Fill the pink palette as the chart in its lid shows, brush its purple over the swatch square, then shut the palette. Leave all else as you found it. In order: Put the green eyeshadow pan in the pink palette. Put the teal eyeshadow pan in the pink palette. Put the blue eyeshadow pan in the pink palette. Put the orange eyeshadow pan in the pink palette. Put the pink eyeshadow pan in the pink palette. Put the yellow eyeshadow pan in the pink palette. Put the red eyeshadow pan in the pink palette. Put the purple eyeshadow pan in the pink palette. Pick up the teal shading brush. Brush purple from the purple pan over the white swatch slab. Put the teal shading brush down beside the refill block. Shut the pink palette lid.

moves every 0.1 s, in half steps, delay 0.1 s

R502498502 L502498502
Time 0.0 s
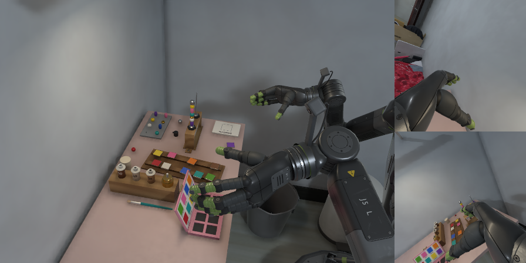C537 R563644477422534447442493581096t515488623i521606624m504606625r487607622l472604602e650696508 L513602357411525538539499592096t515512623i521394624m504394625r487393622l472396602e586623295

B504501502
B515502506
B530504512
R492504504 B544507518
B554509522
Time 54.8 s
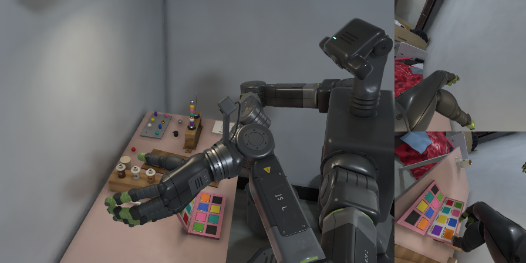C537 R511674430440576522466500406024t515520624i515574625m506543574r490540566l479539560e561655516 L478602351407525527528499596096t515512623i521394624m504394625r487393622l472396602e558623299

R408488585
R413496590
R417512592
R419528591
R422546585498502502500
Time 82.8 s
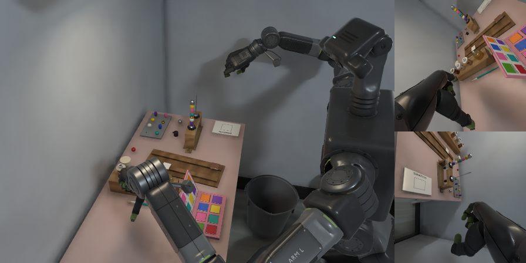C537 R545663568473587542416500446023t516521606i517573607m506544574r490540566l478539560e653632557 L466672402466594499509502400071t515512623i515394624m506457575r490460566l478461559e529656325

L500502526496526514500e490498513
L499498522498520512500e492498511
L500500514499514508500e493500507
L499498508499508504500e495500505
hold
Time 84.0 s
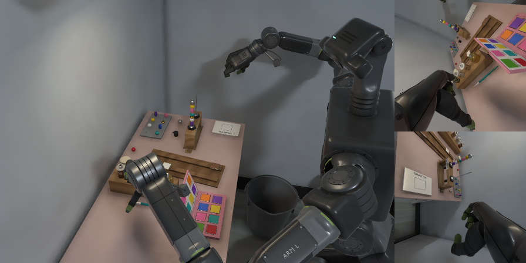C537 R545663568473587542416500446023t516520606i517573607m506544574r490540566l478539560e653633557 L465673408458591504490500400071t515512623i515394624m506457575r490460566l478461559e526656328

L507564517498510484500
L507580519497512479500
L505586519497512477500
L503582517498508484500
L504574513
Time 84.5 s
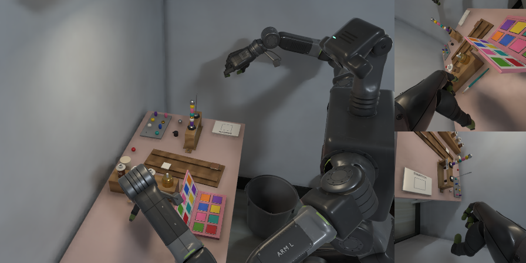C537 R545663568473587542416500446023t516521606i517573607m506544574r490540566l478539560e653633557 L466689412471596505483500402071t515512623i515394624m506457575r490460566l478461559e525662333

L503560507500502498500
L502542502
L501524496t500495501i500505501
L501510492t500489501i500510501
L500502486t500488501i500511501
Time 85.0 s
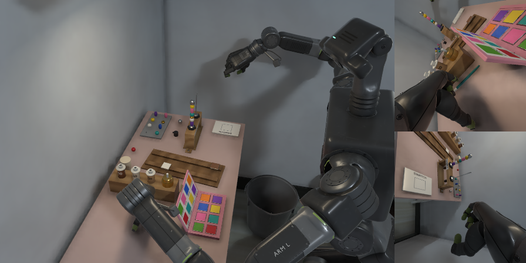C537 R545663568473587542416500446023t516520606i517573607m506544574r490540566l478539560e653633557 L467702414475597506480500402067t515509624i516398625m506457575r490460566l478461559e526667336

L499498482t500489500i500513496
L495498477t500490494i499513488
L496498473t500488487i500514483
L496498473t501488484i501510487
L496498475t501490488i502510494
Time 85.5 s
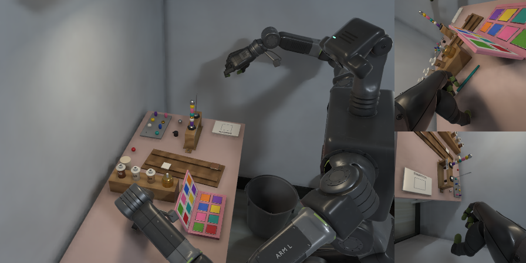C537 R545663568473587542416500446023t516521606i517573607m506544574r490540566l478539560e653633557 L466703410475597505480500402039t515492619i515419614m506457575r490460566l478461559e527667334

L497498479t501489494i501510499
L498498484t501490497i501505499
L500498490498500498500t500495499i500505500
L498496500499500496500t500499499i500503500
L499494506499500494500
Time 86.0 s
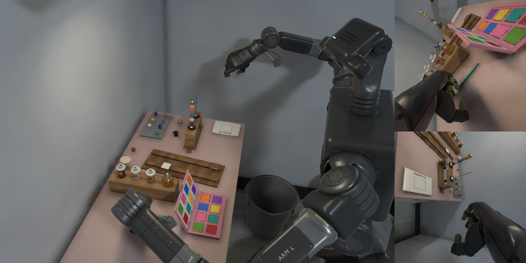C537 R545663568473587542416500446023t516521606i517573607m506544574r490540566l478539560e653633557 L465702406475597505480500402017t517476607i517431607m506457575r490460566l478461559e528666332

L498494510499500492500t500498500i500501500
L498494510499500492500t501496500
L498494510498500490500t500499500i500502499
L498494510497500491500t501496499i501505498m500500498r500500498l501499498
L499494508497500491500t500500499i500501500m500499500r501500500l501500500
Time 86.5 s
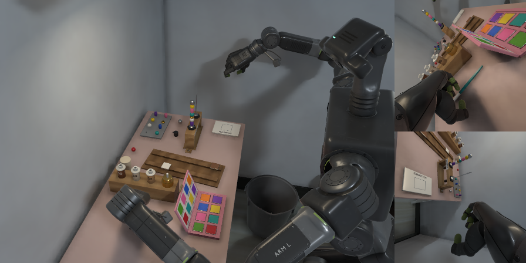C537 R545663568473587542416500446023t516521606i517573607m506544574r490540566l478539560e653633557 L465702408481598504480500402014t517474606i517433608m506457575r490460566l478461559e525666336

L498496510499500492500t500499500i500498500r500500501
L499496508499500492500i499497501r500500501l500500501
L497496508499500492500
L499496508499500492500
L498498510497500491500
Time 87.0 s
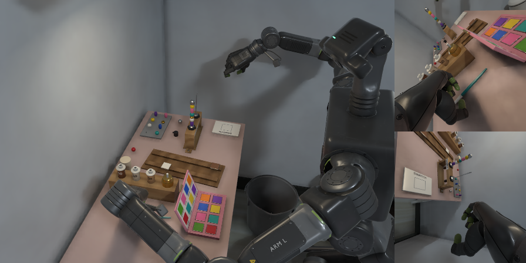C537 R545663568473587542416500446023t516521606i517573607m506544574r490540566l478539560e653633557 L464701410488599503480500402013t517473606i517433608m506456574r490460566l479461559e523665340

L498498510497500491500
L498498510497500491500
L499500508499500492500
L497498508499500492500
L498498510499500492500
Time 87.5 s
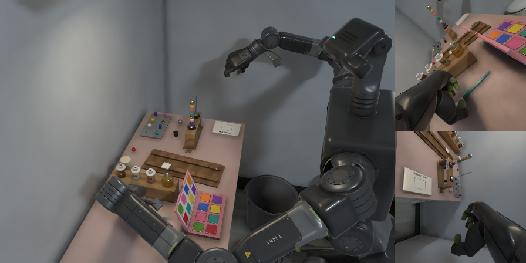C537 R545663568473587542416500446023t516521606i517573607m506544574r490540566l478539560e653633557 L464701412495600501480500402013t517473606i517433608m506456574r490460566l479461559e520664345

L499498508499500492500
hold
hold
hold
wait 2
L501498496
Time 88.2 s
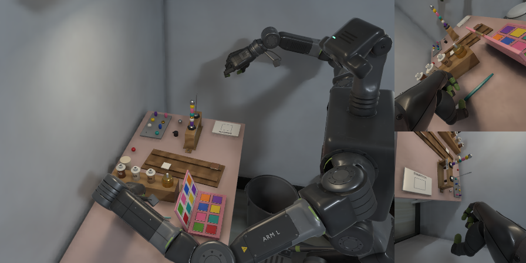C537 R545663568473587542416500446023t516521606i517573607m506544574r490540566l478539560e653632557 L464701414500600500480500402013t517473606i517433608m506456574r490460566l479461559e519664349

hold
hold
hold
L505512493500486500500
L508526489500474500500e519512467
L508534487500472500500
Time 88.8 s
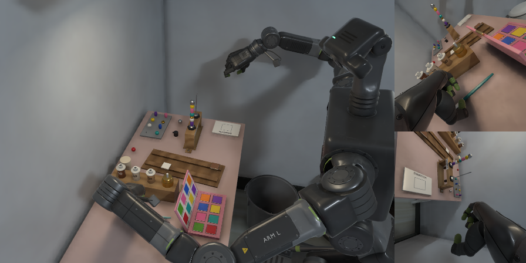C537 R545663568473587542416500446023t516520606i517573607m506544574r490540566l478539560e653632557 L464703413500600500485500401013t517473606i517433608m506456574r490460566l479461559e519664348

L505526491500480500500
L503514494500488500500
hold
hold
Lt500498500i500502500
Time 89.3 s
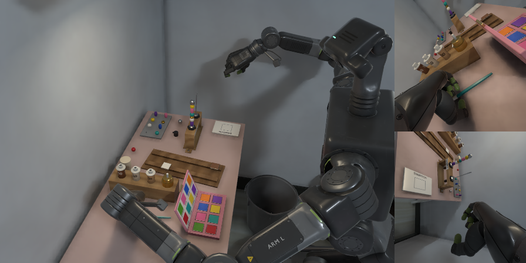C537 R545663568473587542416500446023t516521606i517573607m506544574r490540566l478539560e653632557 L465707412500600500498500400013t517473606i517433607m506456574r490460566l479461559e522666342

Lt501495500i501505500
hold
Li500504500
Li500504500
Lt499499500i500504501
Lt499498500i500504501
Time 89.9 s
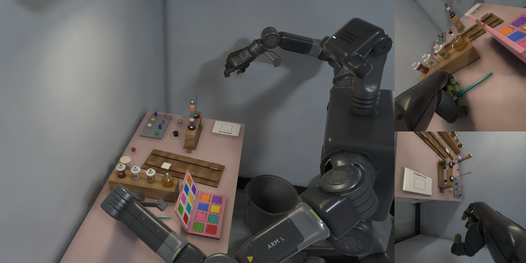C537 R545663568473587542416500446023t516520606i517573607m506544574r490540566l478539560e653632557 L465707412500600500498500400005t518468606i518439607m506456574r490460566l479461559e522666342

Lt500497500i501504500
Lt500496500i500505500
Li500505500
Lt500501500i499500500
Lt501499498i501502498m500500499r500500499l500500499
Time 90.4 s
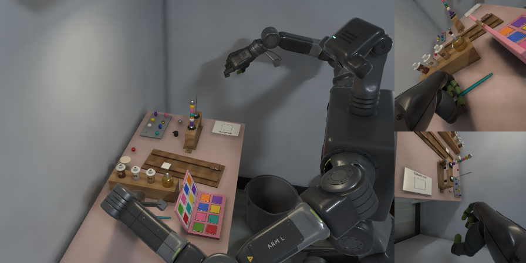C537 R545663568473587542416500446023t516521606i517573607m506544574r490540566l478539560e653632557 L465707412500600500497500400000t517465607i519444608m506456574r490460566l479461559e522666342

Lt501495496i501505496m500500497r500500497l501500497
Lt501493496i501506496
Lm500500497r500500497l501499497
L502492498t500494498i501506498m500500497r500500497l501499498
L502484498m500500497l501500498
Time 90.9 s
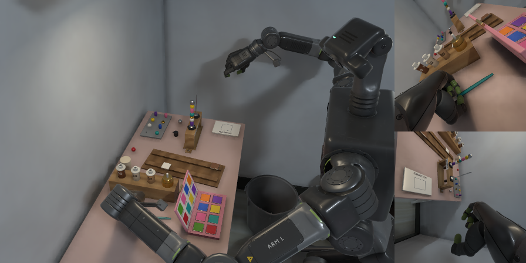C537 R545663568473587542416500446023t516521606i517573607m506544574r490540566l478539560e653632557 L465707412500600500497500400000t518464605i519445606m506456571r490460563l479461556e522666342

L500466498502500500500i501507497m500500497r500500497l500500498
L500446498503498496500t501493497m500500497l500500498
L498418498505494493500
L500394500510490487500i501507496m500500497r500499497l500499498
L505382505513488482500
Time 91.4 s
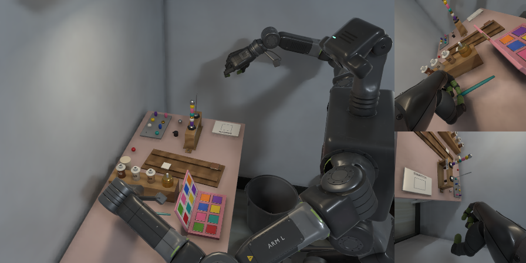C537 R545663568473587542416500446023t516521606i517573607m506544574r490540566l478539560e653632557 L465698412502600501499501400000t517463605i519445608m507456567r490460559l479460553e521663342

L516382513516486478500m500500497
L544412531516486476500
L574442544516484476500t501493498m500499498r500499499l500499499e512502477
L601470542516484474500
L613478528518482472500
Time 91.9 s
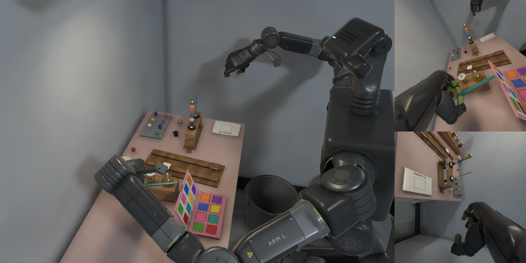C537 R545663568473587542416500446023t516521606i517573607m506544574r490540566l478539560e653632557 L472676417518597514511512401000t517463605i519445608m507455563r490459557l478459552e520659341

L619480518518482472500
L620482512518482472500
L620484512518482472500
L620490512520482473500
L619506516520482473500e560504436
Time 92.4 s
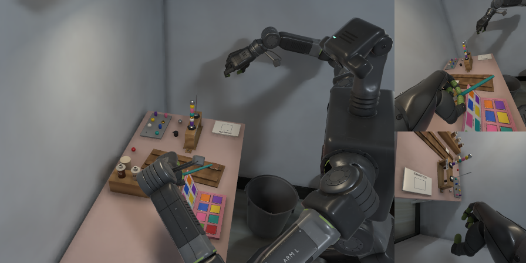C537 R545663568473587542416500446023t516521606i517573607m506544574r490540566l478539560e653632557 L500671423534589530529521406000t518463606i519445608m507455562r490458556l478458551e530663327

L614526520518484474500e559504442
L604554524516486474500e557510456
L593572528516486478500
L579584528513488480500t501494497i502508495r499499499
L567580526510490485500
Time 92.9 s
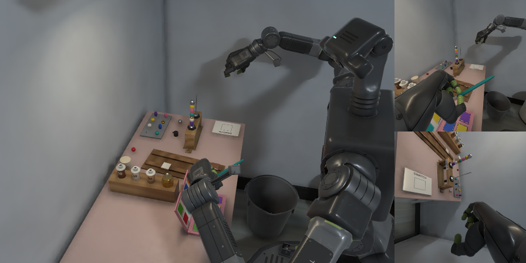C537 R545663568473587542416500446023t516521606i517573607m506544574r490540566l478539560e653632557 L525679428546575547545525415000t518463606i519445608m507455562r490458556l478458551e543665315

L546566519507494491500
L529546510
L512524504502498498500
L504510501
hold
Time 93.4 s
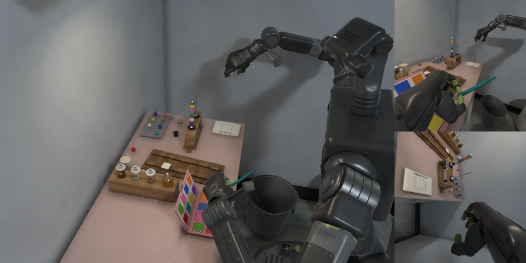C537 R545663568473587542416500446023t516521606i517573607m506544574r490540566l478539560e653632557 L536692433549569553551526418000t518463606i520445608m507455562r490457556l478458551e550671314

hold
hold
L500506498
L502516498
L505522497
L503522496
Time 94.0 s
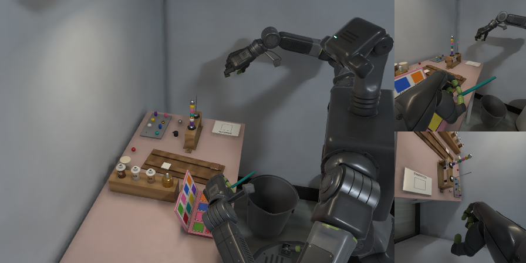C537 R545663568473587542416500446023t516521606i517573607m506544574r490540566l478539560e653632557 L536695433549569553552526419000t518463606i520445608m507455562r490457556l478458551e550672314

L502514490
L500506490
L500500500
L502500514
L501500506
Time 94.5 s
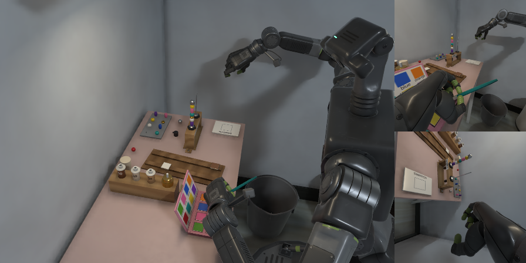C537 R545663568473587542416500446023t516520606i517573607m506544574r490540566l478539560e653632557 L536697432549569553552526419000t517463606i520445608m507455562r490457556l478458551e552672313

L498498490
L499498492
L501500506
L501500504
L498500490
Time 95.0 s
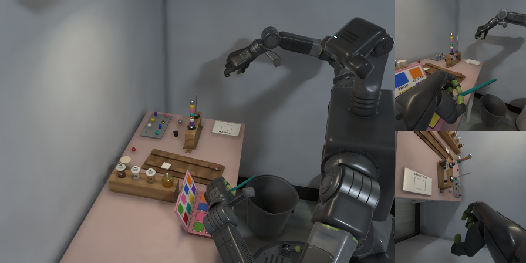C537 R545663568473587542416500446023t516520606i517573607m506544574r490540566l478539560e653632557 L537697433549569553552526419000t518463606i520446608m507455562r490457556l478458551e551673314

L498498488
L500500498
L501500506
hold
hold
